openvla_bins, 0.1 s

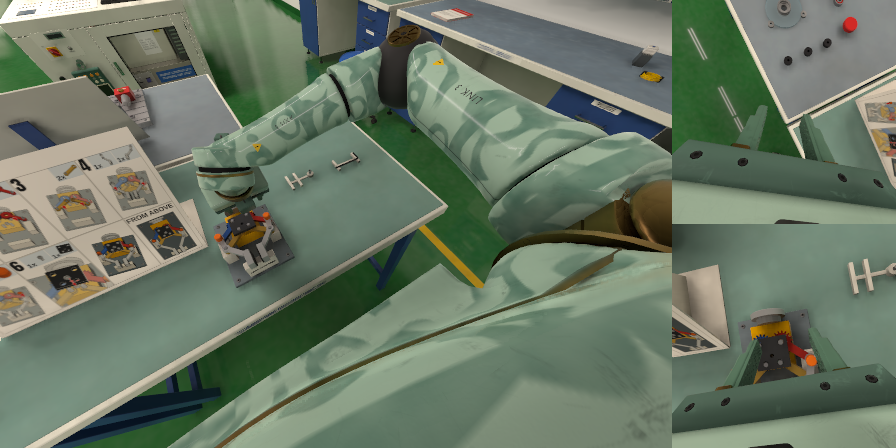R -219 -52 533, -26 16 95, 84 -46 30, 63. L -622 328 137, -45 45 77, 11 -83 54, 44. Base. Camera 527, 0 -56 -83

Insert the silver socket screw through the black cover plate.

140 112 137 124 127 122 78 128 128 128 128 128 128 102 128 128 128
